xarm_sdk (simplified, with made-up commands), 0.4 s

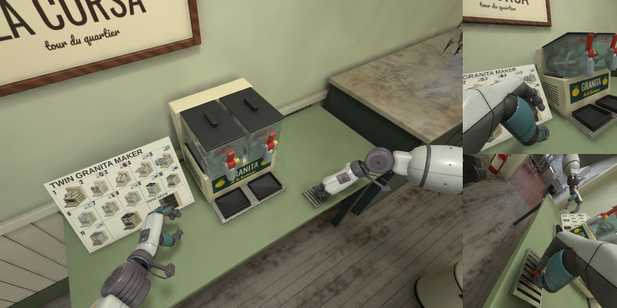R 589 -363 39, 38 0 -92, 10 99 4, 0, tips 20 44 153, 24 72 155, 8 54 87. L 707 210 138, 25 -53 -81, -91 16 -38, 36, tips 22 -29 154, 34 -86 154, 9 -86 155. Base. Camera 323 198 869, 58 -31 -75, -50 -87 -2
right.set_servo_cartesian([589.1, -362.7, 39.2, 177.7, 22.3, 173.6])
right.set_gripper_position(0)
right.move_thumb(20.3, 43.6, 153.5)
right.move_index(24.1, 71.6, 154.9)
right.move_middle(8.5, 54.2, 86.7)
left.set_servo_cartesian([706.9, 209.6, 137.9, -155.0, -26.0, -111.8])
left.set_gripper_position(259)
left.move_thumb(21.8, -29.2, 153.5)
left.move_index(34.1, -85.6, 154.3)
left.move_middle(8.8, -86.1, 154.6)
base.move(0.0, 0.0, 0.0)

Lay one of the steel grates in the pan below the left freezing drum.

right.set_servo_cartesian([588.0, -362.7, 61.8, 177.9, 22.1, 173.7])
right.move_thumb(22.3, 55.9, 150.5)
right.move_index(26.1, 60.8, 152.0)
right.move_middle(8.5, 54.2, 81.4)
left.set_servo_cartesian([707.2, 209.6, 137.5, -155.0, -26.0, -111.8])
left.set_gripper_position(260)
left.move_thumb(21.7, -28.6, 153.6)
left.move_middle(8.8, -85.8, 154.5)
base.move(0.1, 0.1, 0.0)
